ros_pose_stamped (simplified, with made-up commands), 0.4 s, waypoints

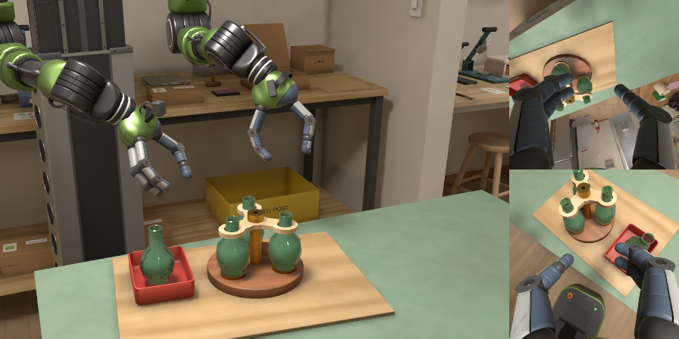R 485 -16 164, 57 31 -76, 48 -88 0, 60, tips 0 -39 145, 12 38 147, -12 38 147. L 539 199 198, 42 -3 -91, 57 79 24, 60, tips 0 39 146, 12 -38 146, -12 -38 146. Base. Camera 1417 -418 561, -79 49 -35, 53 85 1
right_pose: {position: {x: 0.4848, y: -0.0163, z: 0.1636}, orientation: {x: -0.909, y: -0.235, z: -0.333, w: 0.086}}
right_gripper: {position: 0.0601}
right_thumb: {thumb_x: 0.0000, thumb_y: -0.0393, thumb_z: 0.1454}
right_index: {index_x: 0.0115, index_y: 0.0379, index_z: 0.1467}
right_middle: {middle_x: -0.0115, middle_y: 0.0379, middle_z: 0.1467}
left_pose: {position: {x: 0.5390, y: 0.1987, z: 0.1982}, orientation: {x: 0.321, y: 0.922, z: 0.056, w: 0.210}}
left_gripper: {position: 0.0596}
left_thumb: {thumb_x: 0.0000, thumb_y: 0.0390, thumb_z: 0.1456}
left_index: {index_x: 0.0115, index_y: -0.0379, index_z: 0.1463}
left_middle: {middle_x: -0.0115, middle_y: -0.0376, middle_z: 0.1464}
base: {forward: 0.0000, left: 0.0000, turn_left: 0.000}

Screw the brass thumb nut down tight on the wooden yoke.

right_pose: {position: {x: 0.4849, y: -0.0164, z: 0.1631}, orientation: {x: -0.909, y: -0.235, z: -0.333, w: 0.086}}
right_thumb: {thumb_x: 0.0000, thumb_y: -0.0394, thumb_z: 0.1453}
right_index: {index_x: 0.0115, index_y: 0.0382, index_z: 0.1468}
right_middle: {middle_x: -0.0115, middle_y: 0.0384, middle_z: 0.1468}
left_pose: {position: {x: 0.5265, y: 0.2167, z: 0.1999}, orientation: {x: 0.296, y: 0.920, z: 0.075, w: 0.245}}
left_gripper: {position: 0.0593}
left_thumb: {thumb_x: 0.0000, thumb_y: 0.0387, thumb_z: 0.1454}
left_index: {index_x: 0.0115, index_y: -0.0374, index_z: 0.1461}
left_middle: {middle_x: -0.0115, middle_y: -0.0384, middle_z: 0.1464}
base: {forward: -0.0001, left: -0.0006, turn_left: 0.000}
